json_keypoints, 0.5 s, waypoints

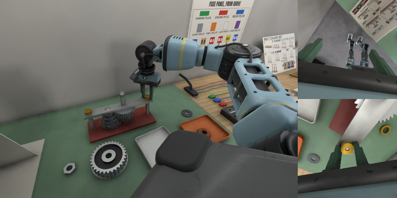R 477 -501 129, 0 -1 -100, 96 26 0, 29. L 425 261 399, 0 0 -100, 0 -100 0, 110. Base. Head -54 36. Camera 151 -71 499, 48 -65 -58, -81 -59 0
{"right": {"points": [476.6, -499.6, 249.0, 453.0, -507.6, 129.1, 500.2, -494.8, 128.9]}, "left": {"points": [425.1, 260.4, 518.5, 425.1, 195.5, 398.5, 425.2, 325.5, 398.6]}, "base": [0.0, 0.0, 0.000], "head": [-0.937, 0.624]}

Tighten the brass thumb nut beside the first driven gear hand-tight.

{"right": {"points": [477.0, -499.8, 249.0, 467.4, -500.1, 129.0, 487.4, -501.2, 129.1]}, "left": {"points": [425.4, 260.6, 518.4, 425.3, 195.7, 398.3, 425.4, 325.7, 398.4]}, "base": [-0.1, -0.1, 0.000], "head": [-0.936, 0.624]}
